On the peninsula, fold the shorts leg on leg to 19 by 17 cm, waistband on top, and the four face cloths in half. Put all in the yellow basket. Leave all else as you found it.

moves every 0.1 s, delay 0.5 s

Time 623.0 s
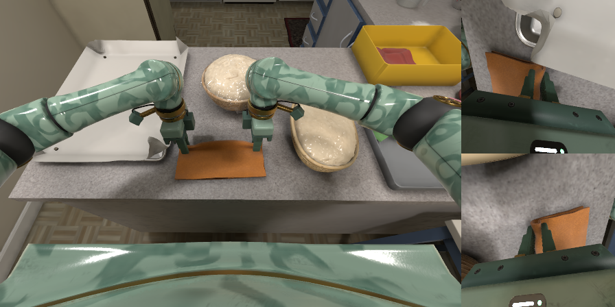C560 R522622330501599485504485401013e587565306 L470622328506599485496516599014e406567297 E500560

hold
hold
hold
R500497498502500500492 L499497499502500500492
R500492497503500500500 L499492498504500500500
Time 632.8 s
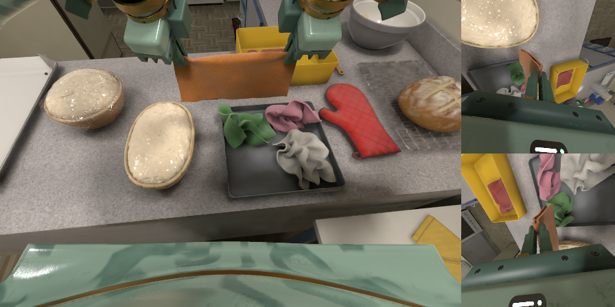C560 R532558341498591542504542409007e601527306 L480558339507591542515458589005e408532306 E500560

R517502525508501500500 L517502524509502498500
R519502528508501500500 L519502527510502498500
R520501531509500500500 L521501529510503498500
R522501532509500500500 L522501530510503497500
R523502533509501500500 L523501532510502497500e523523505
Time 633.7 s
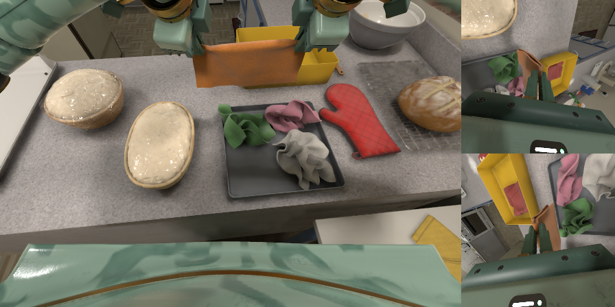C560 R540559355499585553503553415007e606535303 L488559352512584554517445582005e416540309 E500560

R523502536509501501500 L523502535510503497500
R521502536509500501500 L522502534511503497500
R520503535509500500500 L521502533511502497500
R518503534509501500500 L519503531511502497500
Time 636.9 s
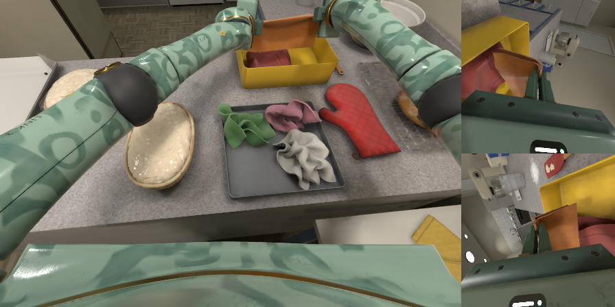C560 R571578426499547588501588453005e591555307 L520578418529534590510406532005e463553309 E500560

hold
hold
hold
hold
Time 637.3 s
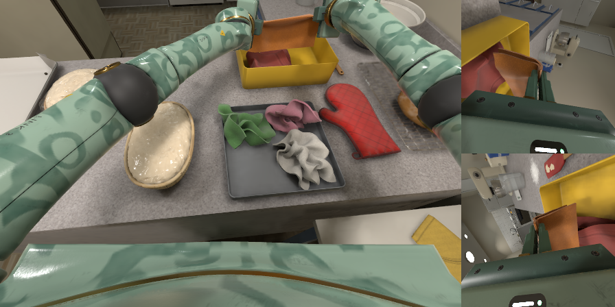C560 R571578426499547588501588453005e591555307 L520578418529534590510406532005e463553309 E500560

hold
hold
hold
hold
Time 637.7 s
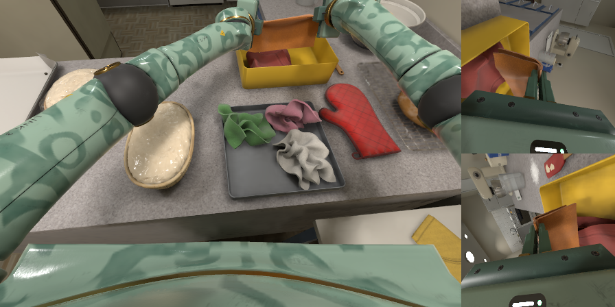C560 R571578426499547588501588453005e591555307 L520578418529534590510406532005e463553309 E500560

hold
L499498499
R500498499e502504501 Le495503503
Re504508501 L500498499e492507505
Re506511502 L500498500e491511507
R500498501e507512503 Le490513508
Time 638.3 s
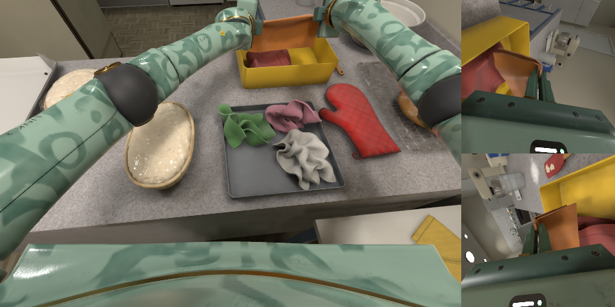C560 R571578426499547588501588453005e591555307 L520578418529534590510406532005e463553309 E500560

Re507513504 Le489515508
Re507514504 Le490516509
R500498499e507515504 Le491516509
Re507514504 Le492516508
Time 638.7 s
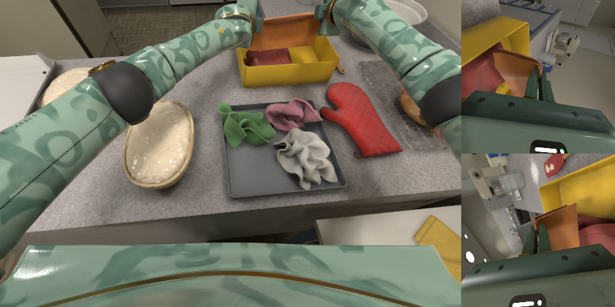C560 R571576425499547588501588453005e592554307 L520576417529534590510406532005e462552310 E500560

Re506513504 L500499499e494514508
R500499500e504511504 Le495513507
Re504509504 L500499500e496510506
R500500500 L500500500e498507505
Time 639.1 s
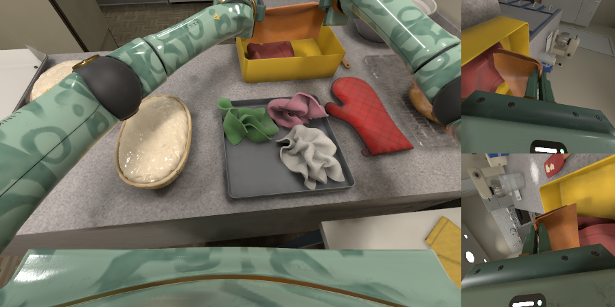C560 R571568422499547588501588453005e595551305 L520567415528534590510406533005e457550310 E500560

R500500499 Le499505502
hold
hold
hold
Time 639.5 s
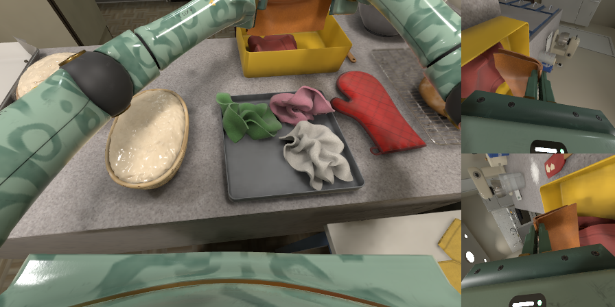C560 R571560419499547588501588453005e597549304 L520560412529534590510406532005e454549310 E500560

hold
R500500500
hold
hold
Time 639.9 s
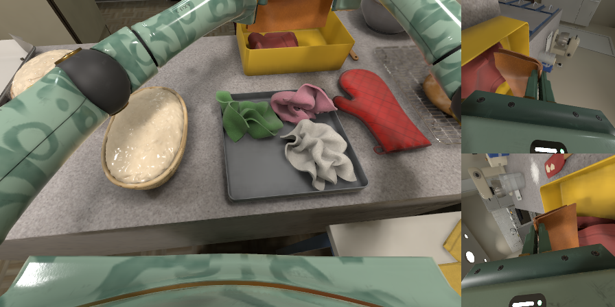C560 R571558418499547588501588453005e598549304 L520558411529534590510406532005e454549311 E500560

L500499499
hold
hold
hold
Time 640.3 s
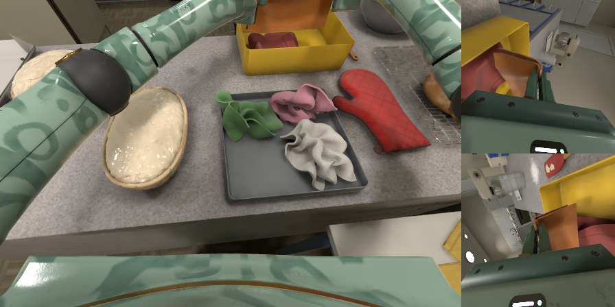C560 R571559419499547588501588453005e598549304 L520558411529534590510406532005e454549311 E500560

hold
hold
hold
hold
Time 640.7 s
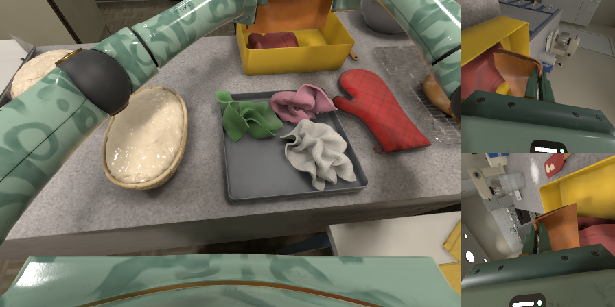C560 R571559419499547588501588453005e598549304 L520558411529534590510406532005e454549311 E500560

R499501506501501500500 L498501506
R498504513 L497503513
R496506519 L496505517
R496507519 L497505518
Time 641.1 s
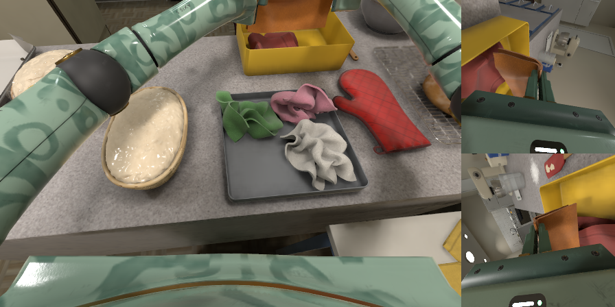C560 R571559419499547588501588453005e598549304 L520558411529534590510406532005e454549311 E500560

R497507516 L497506514
R499509511 L497506510
R499512505499500501500 L498510504
R500516500 L499513500
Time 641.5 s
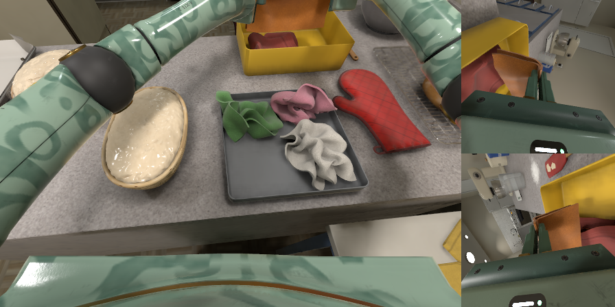C560 R571560422500547588501588453005e595549306 L520559415529534590510406532005e456547311 E500560

R500518498498501500500 L500516497
R501517497498501500500 L501516496499499500500
R500514494496500500500 L500513494497499501500
R501511490494500500500 L501510490494500502500
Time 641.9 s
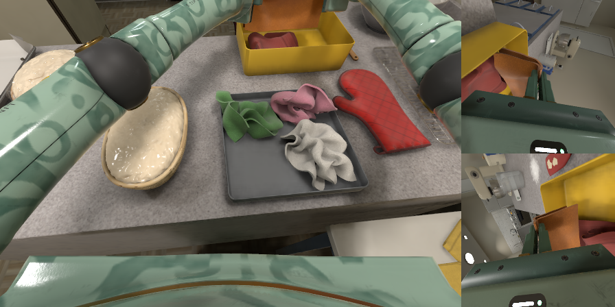C560 R570564429499547588500588453005e586546309 L518562420529534590510406532005e464544310 E500560

R502508486493500500500 L501508486492501503500
R503507483493500500500 L502507483491500503500
R503508482492500500500 L502507482491500503500
R503508482492500500500 L502507483492500503500
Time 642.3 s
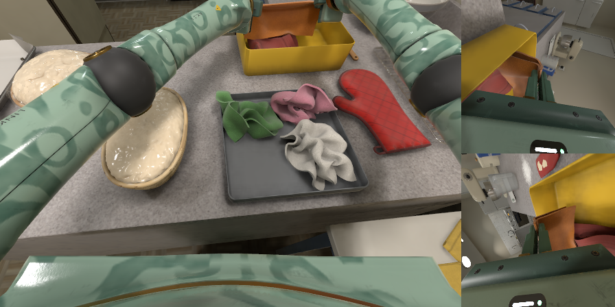C560 R570571428500550587499587450005e584549309 L519569419528535589510406534005e465547309 E500560

R502508484492500500500 L501507486492500503500
R502508486492500500500 L502507487492500503500
R502509487491500500500 L502507488492500503500
R502509488491500500500 L501508489492500502500
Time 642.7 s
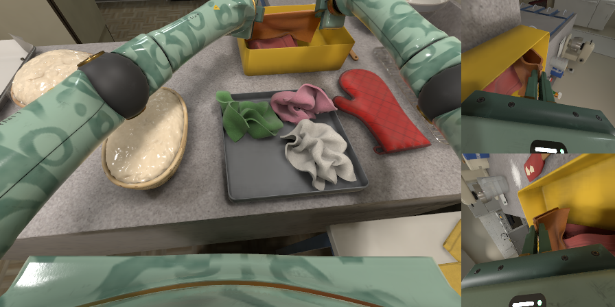C560 R571575422500558582500582442005e588551308 L519573414526546585514411544005e461549309 E500560

R501508489491500500500 L501508489492500502500
R501508489492500500500 L501507489492500502500
R501508489492500500500 L501507490493500503500
R502508489493500500500 L501506491494500502500
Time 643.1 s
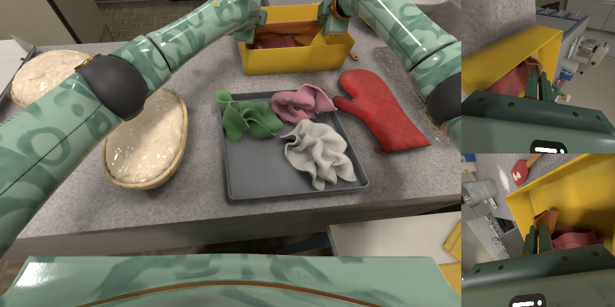C560 R571579416500567575500575433005e592552306 L520576408524556579517417553005e459550309 E500560

R502507490493500500500 L501506491494500502500
R501507490493500500500 L501506490494500502500
R501507491493500500500 L501505491494500502500
R501506492494500500500 L501504493494500502500
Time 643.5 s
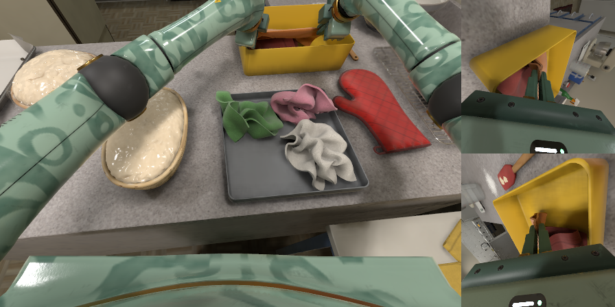C560 R572583411500575566500566425005e593552306 L521580404523565572519424562005e461550309 E500560

R500503495496500500500 L500502496
hold
hold
R500499500
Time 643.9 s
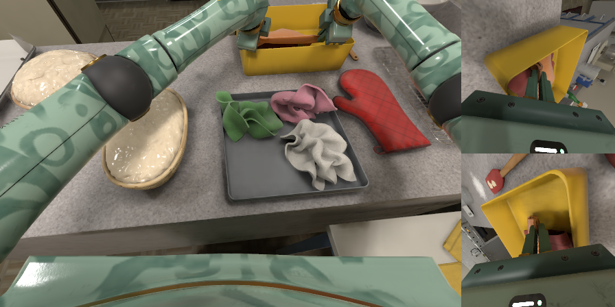C560 R573586408499581559500559419005e593552306 L521582400521571567522430568005e462550309 E500560

hold
hold
hold
R500499499499500500500
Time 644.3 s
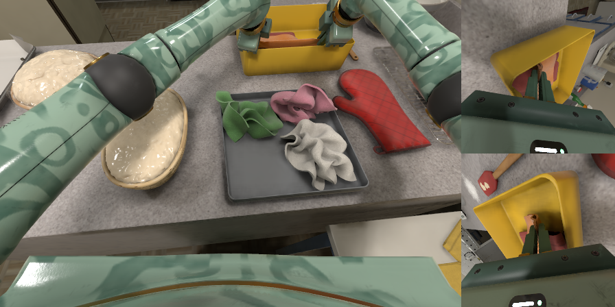C560 R573587406499584555500555416005e592552306 L521583399520574564523433571005e464549309 E500560

R500499499499500500510 L500499499500500500510
R500499498500500500503 L500499499500500500504
L500499498
R500499498500500500507 L500498498500500500505
R500498497500500500513 L500497498500500500512
R501498497 L500497497
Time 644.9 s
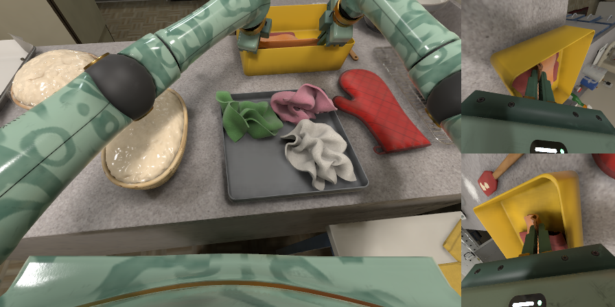C560 R573587406499584555500555416005e592551306 L522583399520574564523433571007e464549309 E500560

R501496496 L500494496
R501491494 L500490495
R501484493500500500504 L501484494500500500504e494493503
R501477491 L501479492
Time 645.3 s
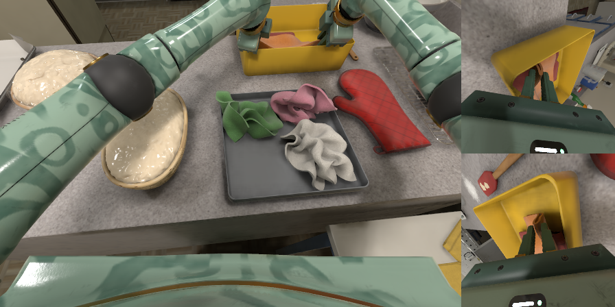C560 R573587406499584555500555416019e592551306 L522583398520574564522433571020e463549309 E500560

R501471491500500500506 L501475491500500500505
R501466491 L501470490
R501461490500500500505e508481500 L502467489500500500506
R501457489 L502463488
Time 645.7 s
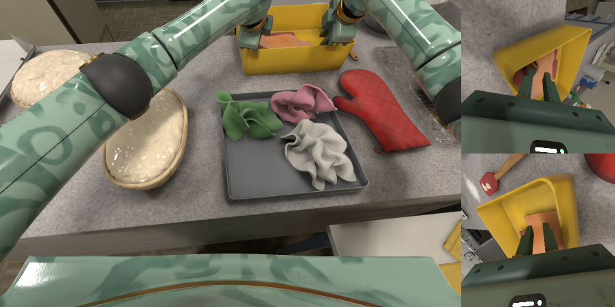C560 R573585404499584555500555416023e594552305 L522580397520574564522433571024e462549309 E500560

R501456490499500500505 L502463488499500500505
R501460491 L501467489
R500471494 L501476492
R501486497 L501488496
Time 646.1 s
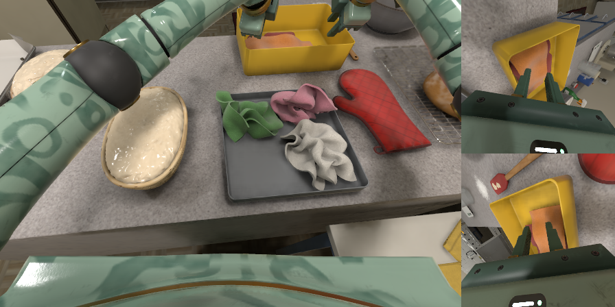C560 R574572400499584555500555416034e598548304 L522569393520574564522433571035e459545310 E500560

hold
hold
hold
R499497498 L499496499
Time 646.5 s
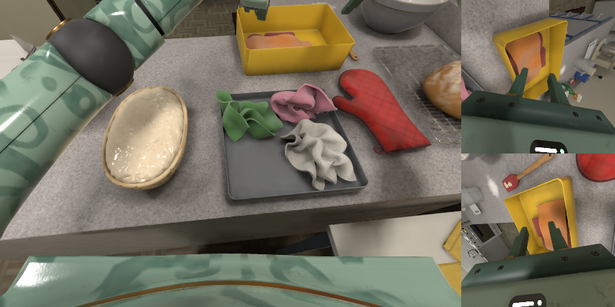C560 R574555396499584555500555416039e600539305 L523555389520575564522433571040e459539311 E500560

R500491498501500500500e499494499 L500491499501500500500e502494498
R500483499e496487497 L500483498e504488494
R500476498e493480497 L500477497e506481492
R500472497e492476497 L499472498e508477492
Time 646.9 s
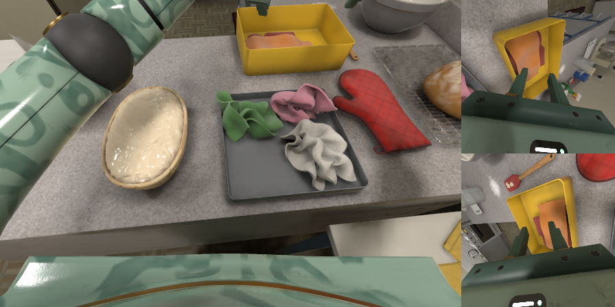C560 R575553396499584554500554416039e600537305 L523553388520575563522434571040e459538311 E500560

R499473499e491476498 L500472499e508476492
R500477500e492479498 L500477500e506478493
R500480500e493480498 L500480500e505479493
R500482499e494481497 L500482499e505480493
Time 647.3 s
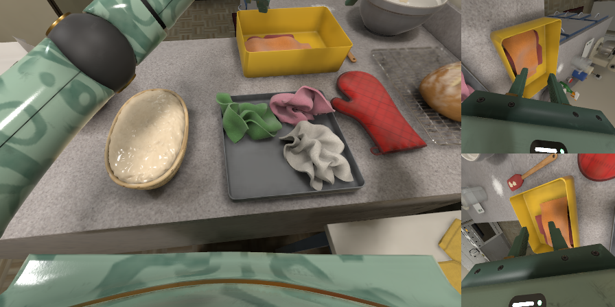C560 R575552397499584555500555416039e599539306 L523552389520574564522433571040e460539312 E500560

R500479499e494479497 L500479499e505478493
R500479499e493479498 L499479500e505478493
R500479500e493479498 L500479500e506478493
R500481500e493479498 L500480500e506479493
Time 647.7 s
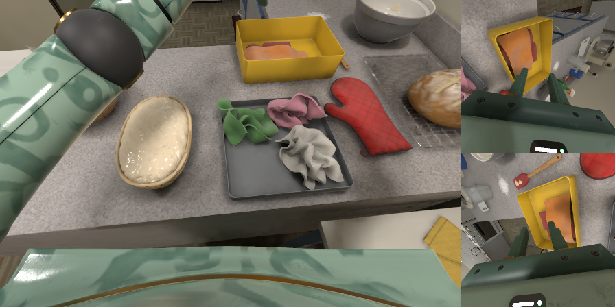C560 R575550400499584555500555416039e596538308 L523550393520574564522433571040e463538312 E500560

R499480500e492478498 L500480500e506478493
R499481500e492479498 L500481500e506478493
R500486500e493484498 L500486499e505482494
Re496493500 Le504493497
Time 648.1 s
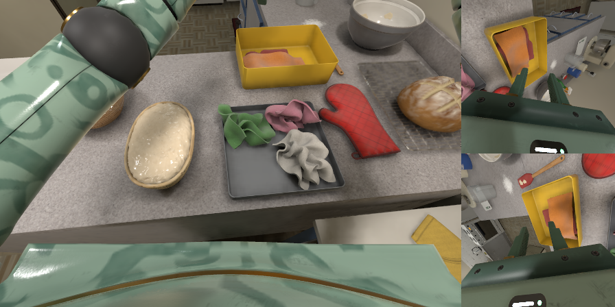C560 R575551403499584555500555416039e593538310 L523551396520574564522433571040e465537312 E500560

hold
L500501501
R500498500500500500500
hold
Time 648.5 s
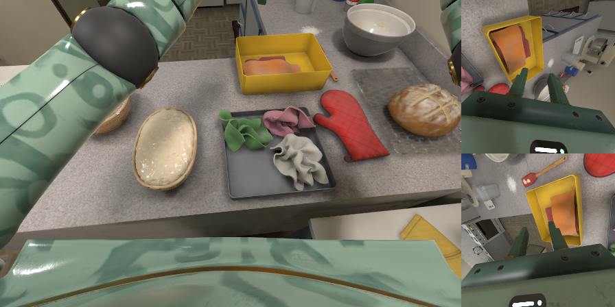C560 R574552406499584555500555416039e590538312 L523552398520574564522433571040e468537311 E500560

L500499497
R500503490500500501500 L499507489500502500500
R500511480500499503500 L498516478499505501500
R501515473500498504500 L496521470499507501500
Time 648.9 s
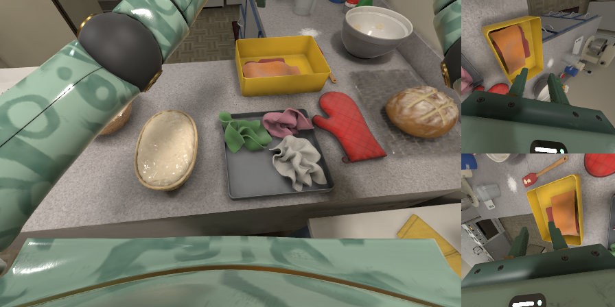C560 R574554407499584555500555416039e589538312 L523554399520574564522433571040e469537311 E500560

R501515472500498505500 L496522468499507500500
R500516472499498505500 L496523467499507500500
R500516472499498505500 L496523468499507501500
R500516472499498504500 L497523469498507501500
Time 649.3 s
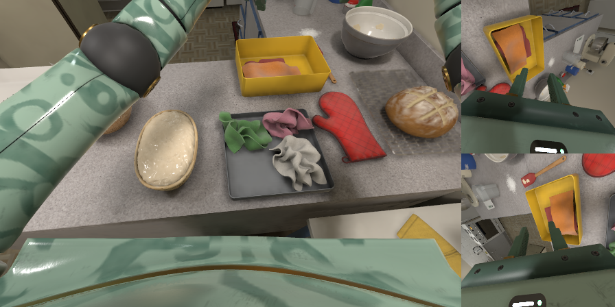C560 R575555404498584555500555416039e590540311 L523556396521574563524433571040e468540311 E500560

R501516472500498504500 L497523468498507501500
R500516472500497505500 L497523468498507501500
R500516471499497505500 L496524468499507501500
R500516472499498505500 L497523468499508500500
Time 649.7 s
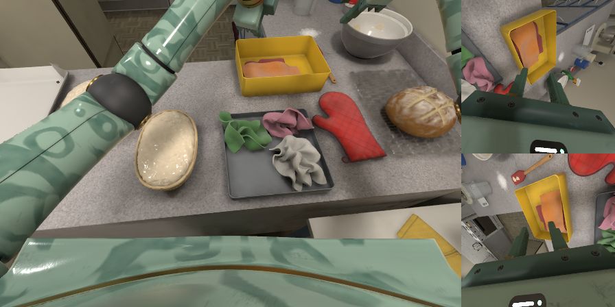C560 R575562393492583555499555416039e601550305 L522565383527575560531434568040e459558310 E500560

R500516472499498504500 L496523468498507500500
R500516472499498504500 L496523468498507501500
R500516472499497505500 L497523468499507501500
R501516472500497505500 L497523468499508501500
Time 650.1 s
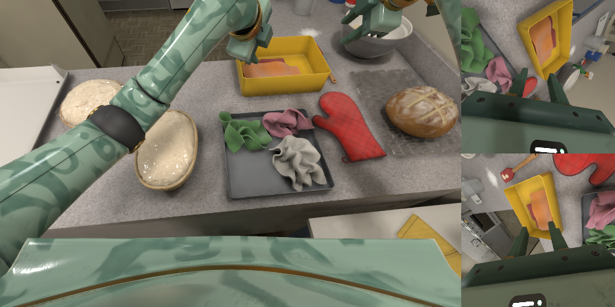C560 R575569381485582555498555416039e611558296 L520575370532576556539435566040e452570306 E500560

R501516472500498504500e515509472 L496524468499508501500
R500516472499498504500e513508473 L496523468498507501500
R500515473499498504500 L496523468498507500500
R501515473500498504500 L497523468499507500500e487518480
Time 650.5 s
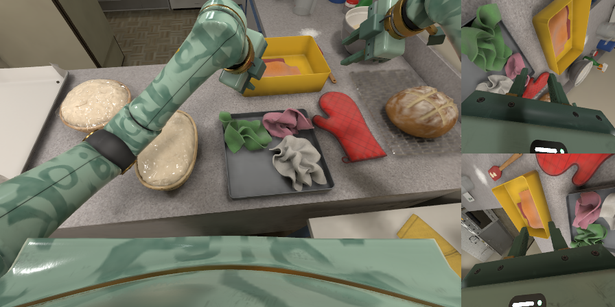C560 R576576370479582553497554416039e619562286 L519584357537577552546436562040e446580300 E500560

R500515473500498504500 L497522469499507501500e488516480
R500511481499498503500 L498514478
L499506491
hold
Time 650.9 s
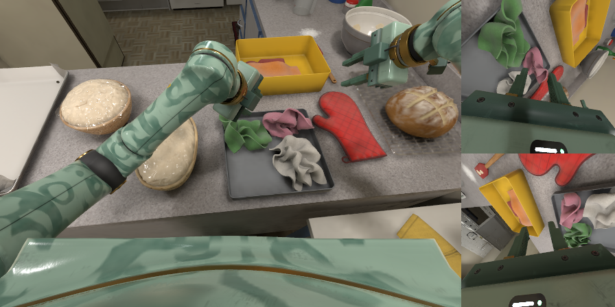C560 R576583358472580552496554416039e626566274 L518594344542578546553438558040e439588293 E500560

L500500501
hold
hold
R500499499
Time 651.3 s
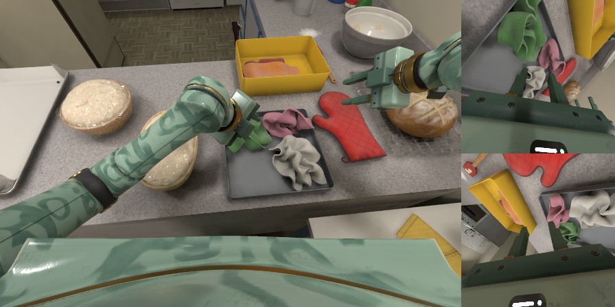C560 R576588350467579552496553416039e631566263 L517602333545579543557438554040e434594286 E500560

R500499499
hold
hold
Le495496504
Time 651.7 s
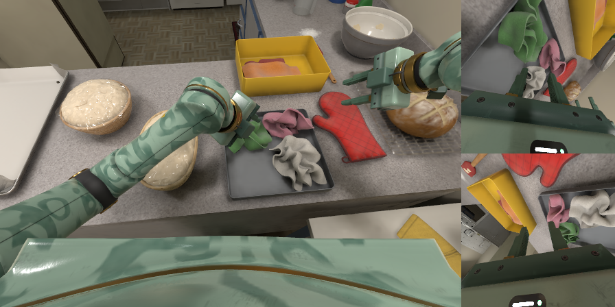C560 R576588350467579551496553415039e631566263 L517602333544579542557439554040e434595286 E500560

L500500500500501500500e485485515
Le478474523
L499500500e477468526
Le480466525
Le483465523
Le486464521
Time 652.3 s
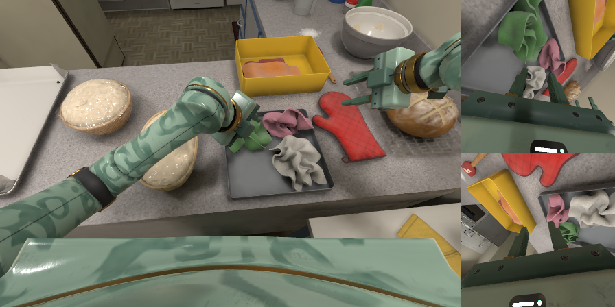C560 R576588350467579551496553415039e631566263 L517602333545579542557438554040e433594286 E500560

Le490466518
hold
L499500499
L499500499
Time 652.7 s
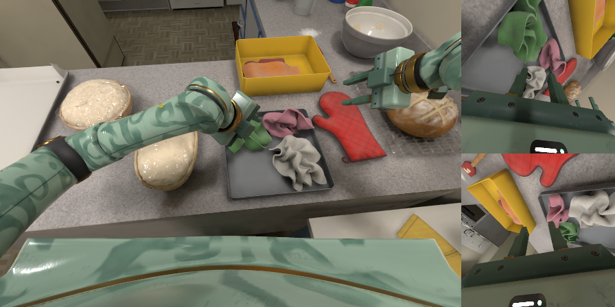C560 R576588349467579551496553415039e631566262 L517602333545579542558438554040e425582296 E500560

hold
hold
L504504499496495497500
L507508498493489493497
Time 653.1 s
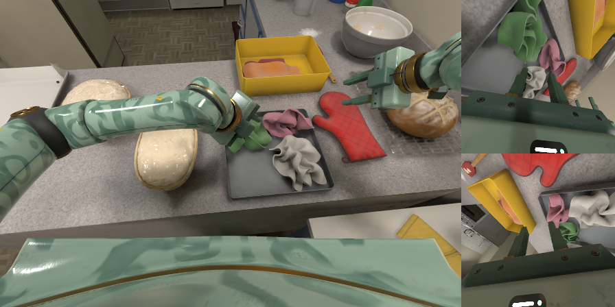C560 R576588349467579551496553415039e631566262 L517602333545579542558438554040e421569303 E500560

L508510497492487492500
L508509498492487492500
L508509498492488492500
L508509497492488492500
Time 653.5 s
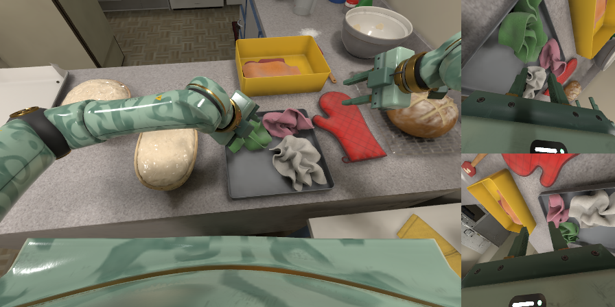C560 R576588349467579551496553415039e631566262 L517602333545579542557438554040e421570303 E500560

L508509497492488492500
L508510498491487492496
L508510498491487492500
L508509498492488492500
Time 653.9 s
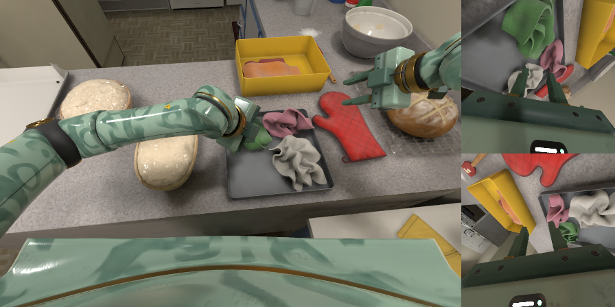C560 R576588349467579551496553415039e631566263 L520606333547578541538441571037e423574301 E500560

L508509497492488492500
L508509498492488491500
L508509498492487491500
L507510498492487492496
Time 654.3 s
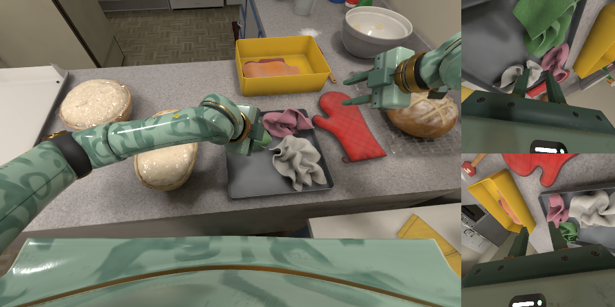C560 R576588349467579551496553415039e631566263 L524611332548578540517447583033e426580298 E500560

L508509498492488492500
L508509498491488492495
L507509498491488492500
L507508498493488493500
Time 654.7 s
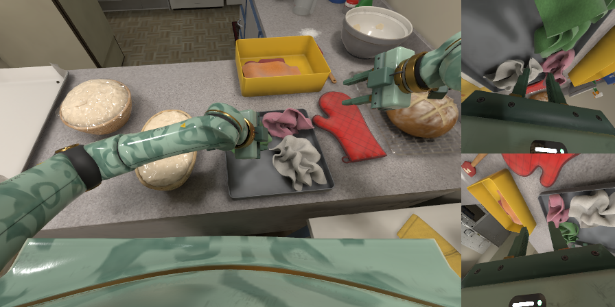C560 R576588349467579551496553415039e631566263 L527615331551576539495457590033e429585294 E500560

L505506498496492495500
hold
hold
hold
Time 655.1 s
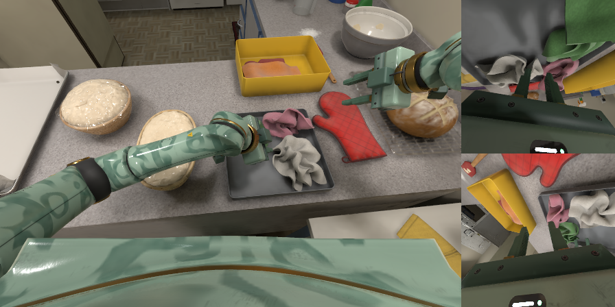C560 R576588349467579551496553415039e631566263 L530619330553575539474471592028e433591290 E500560

L503504502500501500497
L506509504
L509513506500500500500
L509514506500500500497
